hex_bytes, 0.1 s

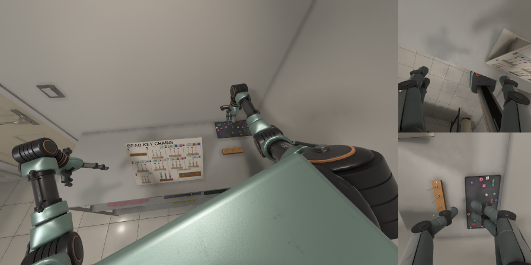R 210 667 573, 1 100 0, -11 0 99, 23, tips 0 -21 146, 12 20 146, -12 20 146. L -508 612 196, 1 100 0, 90 0 44, 126, tips 0 75 145, 12 -74 147, -12 -74 147. Base. Camera 1681, 0 81 58, 100 -1 0

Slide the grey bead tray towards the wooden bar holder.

7EF7FE803800800800CF18008008008008008008008008007F88107F78008008000008008008008008008008008008007FC7FC7FE
